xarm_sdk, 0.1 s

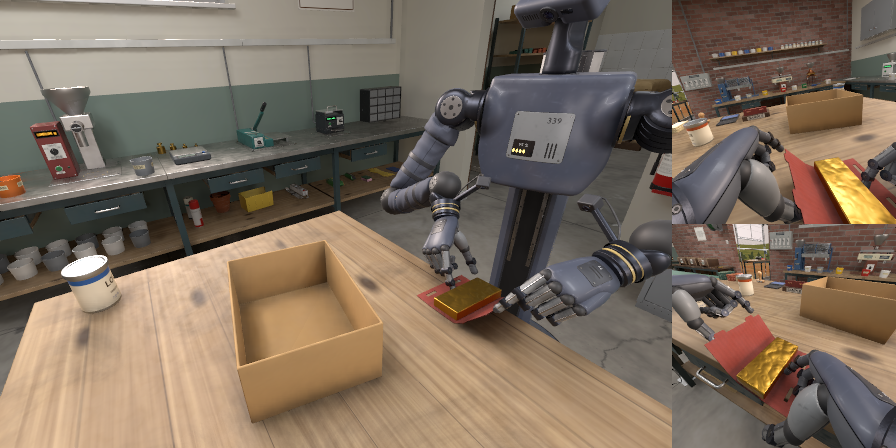R 440 -26 13, 8 57 -82, 99 -12 1, 52, tips 15 2 124, 16 94 125, 6 43 74, -10 41 66, -22 39 59. L 539 90 70, 18 -59 -79, -91 21 -36, 52, tips 15 -1 124, 15 -92 126, 6 -44 74, -10 -41 66, -22 -39 60. Base. Camera 1029 146 435, -66 -60 -45, -65 75 -5
right.set_servo_cartesian([440.0, -25.7, 13.0, 179.1, -35.1, 83.5])
right.set_gripper_position(462)
right.move_thumb(15.0, 1.6, 124.3)
right.move_index(16.1, 94.2, 125.4)
right.move_middle(6.4, 43.5, 74.0)
right.move_ring(-9.8, 40.6, 65.8)
right.move_little(-21.5, 39.1, 59.4)
left.set_servo_cartesian([539.1, 89.6, 69.7, -155.1, -30.0, -116.2])
left.set_gripper_position(461)
left.move_thumb(14.9, -0.9, 124.2)
left.move_index(15.1, -92.3, 125.5)
left.move_middle(6.0, -43.5, 74.3)
left.move_ring(-10.1, -40.7, 66.0)
left.move_little(-21.7, -38.9, 59.9)
base.move(0.0, 0.0, 0.0)

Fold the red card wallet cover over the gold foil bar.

right.set_servo_cartesian([439.6, -25.2, 8.6, 180.5, -34.9, 82.9])
right.set_gripper_position(453)
right.move_thumb(15.0, 1.4, 124.3)
right.move_index(14.0, 91.5, 125.4)
right.move_middle(6.4, 43.7, 73.3)
right.move_ring(-9.8, 40.6, 65.0)
right.move_little(-21.3, 39.0, 59.4)
left.set_servo_cartesian([549.4, 68.0, 84.0, -155.4, -29.8, -115.3])
left.set_gripper_position(454)
left.move_thumb(15.3, -1.6, 124.7)
left.move_index(15.1, -92.5, 125.5)
left.move_middle(6.0, -43.3, 74.4)
left.move_little(-21.5, -38.9, 60.0)
